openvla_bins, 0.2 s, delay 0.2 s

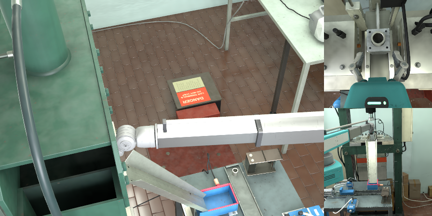R -249 220 1503, -67 62 41, -25 -71 66, 64. Camera 2459, -5 -68 -74

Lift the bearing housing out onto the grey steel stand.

121 133 130 131 135 121 232
